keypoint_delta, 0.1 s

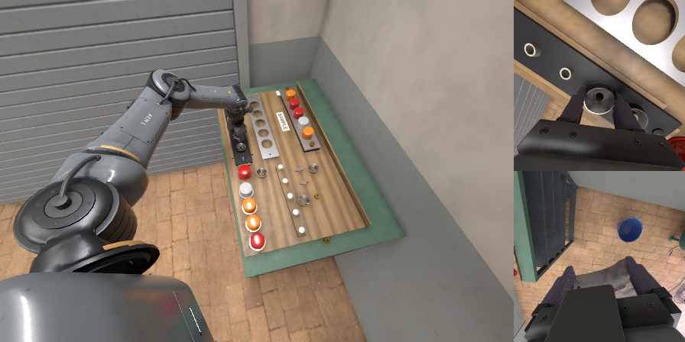R 357 564 -228, 0 100 0, 57 0 -82, 94. L -96 780 641, -4 98 17, 58 16 -80, 49. Base. Head 55 61. Camera 831, 0 87 48, 100 0 0

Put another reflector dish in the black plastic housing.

R500500500 L498503510501497485506508479
